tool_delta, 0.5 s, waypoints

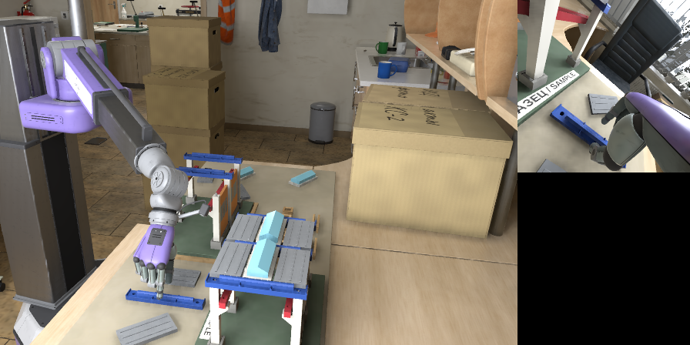R -198 618 824, 0 100 3, -18 3 -98, 19, tips 15 21 122, 15 74 123, 6 36 87, -8 32 78, -18 32 71. Base. Camera 673, 1 38 92, 100 -2 0

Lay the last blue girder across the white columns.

R500499514500500499499t500501500i500498500m500500500r500500499l500501500
